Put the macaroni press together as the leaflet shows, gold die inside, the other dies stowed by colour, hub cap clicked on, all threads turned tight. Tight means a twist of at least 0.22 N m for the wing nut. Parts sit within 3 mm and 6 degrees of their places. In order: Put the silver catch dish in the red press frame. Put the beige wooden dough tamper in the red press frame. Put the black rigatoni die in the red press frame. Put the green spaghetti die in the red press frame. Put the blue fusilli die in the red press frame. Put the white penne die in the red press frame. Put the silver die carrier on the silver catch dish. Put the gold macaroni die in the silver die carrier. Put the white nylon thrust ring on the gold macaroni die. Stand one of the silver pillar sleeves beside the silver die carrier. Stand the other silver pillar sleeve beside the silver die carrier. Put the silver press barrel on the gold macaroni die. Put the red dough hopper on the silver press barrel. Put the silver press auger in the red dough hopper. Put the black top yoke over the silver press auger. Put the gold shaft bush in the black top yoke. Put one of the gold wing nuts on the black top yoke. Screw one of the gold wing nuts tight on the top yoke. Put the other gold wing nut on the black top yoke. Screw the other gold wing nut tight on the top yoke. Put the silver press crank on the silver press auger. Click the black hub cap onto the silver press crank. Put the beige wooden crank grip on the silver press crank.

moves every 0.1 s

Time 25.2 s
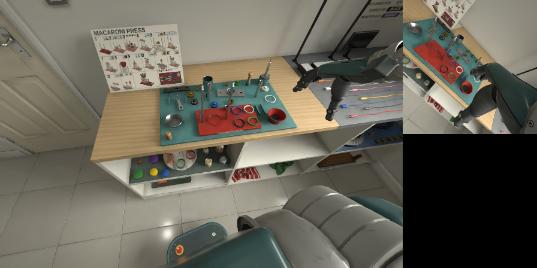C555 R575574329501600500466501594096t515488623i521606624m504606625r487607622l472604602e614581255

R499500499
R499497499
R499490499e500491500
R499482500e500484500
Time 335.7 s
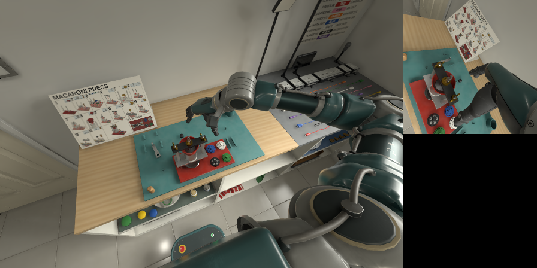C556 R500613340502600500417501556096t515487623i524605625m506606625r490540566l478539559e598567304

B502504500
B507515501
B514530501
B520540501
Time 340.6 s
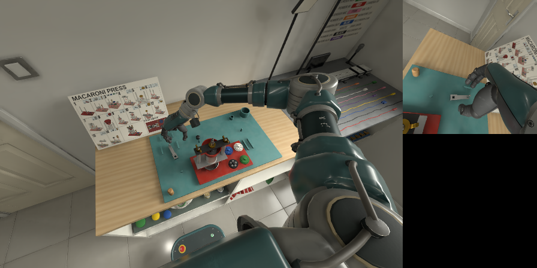C556 R470643344502599486401501488043t515514625i524572625m506572625r490540566l478539559e565570327

R484547501496475500500t500506500i500499500m500499500e452534504
R489549501496476499500i500495499m500496499r500500499e450534500
R492550500497477498500t499501500i500499500m500499500r500500501e448533496
R495545499498486499500r500500501e459528493
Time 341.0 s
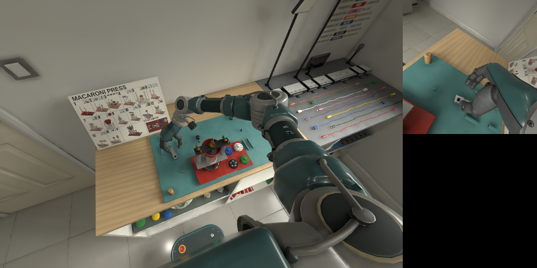C556 R465664344509598481411499454034t515520625i524569625m506569625r490540566l478539559e544584328

R497539499500495500500t500506499i500498500m500499500r500500499l500500499
R500528499t500503500i500501500m500501500r499500500l501500500
R501517499t500503500i500499500m500499500
R500507499i500501500m500501500r500500501l500500501
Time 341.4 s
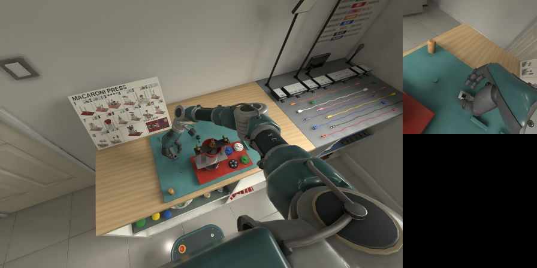C556 R465677344509598480413498450031t515524624i524569625m506569625r490540566l479539559e536592325

R499502499
Ri500501500
hold
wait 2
R501499499
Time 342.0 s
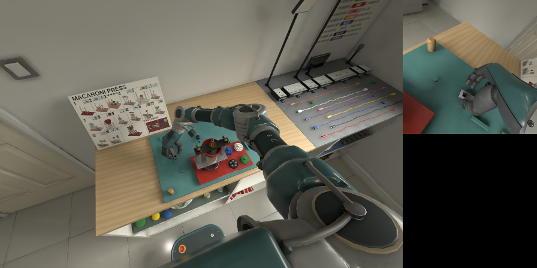C556 R465677344509598481413499450031t515524624i524570625m506570625r490540566l478539560e536592325

hold
hold
hold
R500504499t500502500i500499500
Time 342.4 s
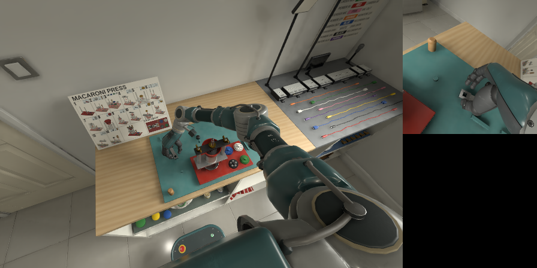C556 R465677344509598481413499450031t515524624i524570625m506570625r490540566l478539560e536592325

R500509499t500507499i500497500m500497500r500500498l501500499
R499512499t500502500i500499500m500499500r500500499l501500500
R499512499t500505499i500497499m500497499r500500499l500500499
R500509498t500497500i500501500m500500501r500500501l500500501
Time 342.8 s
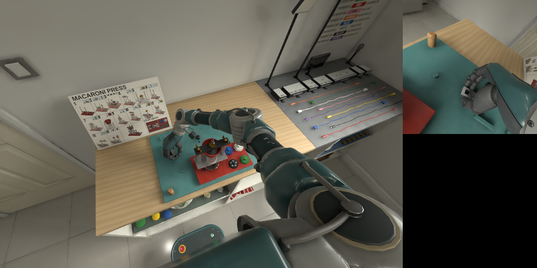C556 R465682344509598480413498450023t515529624i524567625m506567625r490540565l479539559e533595323

R500505498i500501500
R500502499m500501501
Rm500501500
hold
Rt500502500i500498500m500497500l500500499
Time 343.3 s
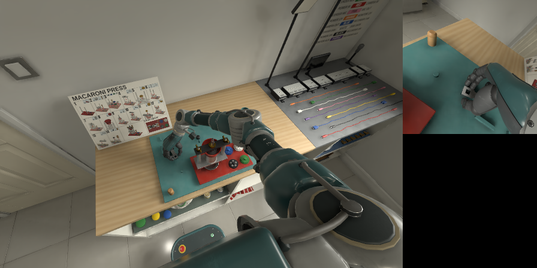C556 R465683344509598480413498450027t515526624i524568625m506567625r490540566l479539560e532596323

Rt500504500i500496500m500496500
hold
Rt500503500i500496500m500495500
Rt500503500i500496500m500495500
Rt500499500i500496500m500495500
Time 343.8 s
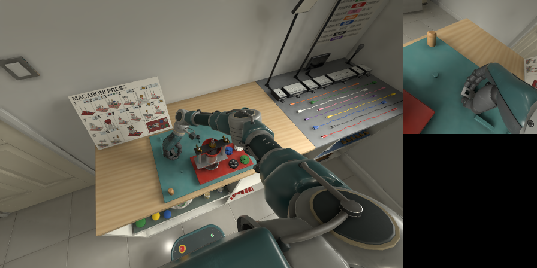C556 R465683344509598480413498450020t515529624i524564625m507564626r490540566l478539559e532596323

Ri500501500m500494500
Rt500506499i500498500m499497499r500500499
Rt502517496i499493498m499494497r500500497l501500498
Rt503525491i498488496m499489494
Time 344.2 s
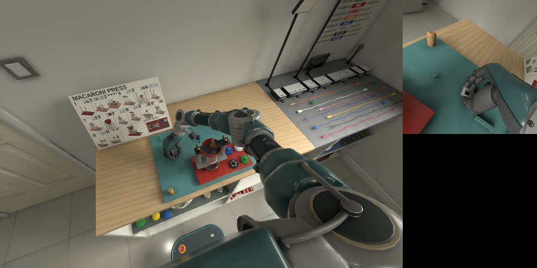C556 R464683344509598480413498450019t515529624i524563626m506563626r490540566l478539559e532596323

Rt503525491i498488495m499488494r500500497l501500497
Ri498487495m499487494r500500497
Rm499487495r500500497l500500498
Rt502524491i498487496r500500497l500500498
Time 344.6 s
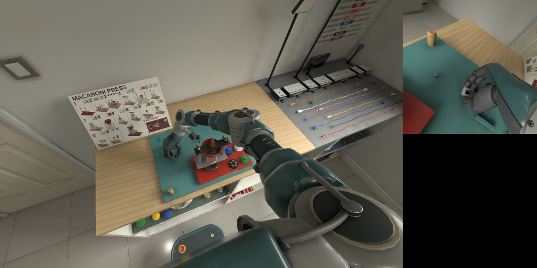C556 R465683344509598480413498450017t515531624i524562625m506563625r490540561l479539556e532596323

Rr500500497l500501498
R501500499
R501493499r500501498l500501498
R501484499
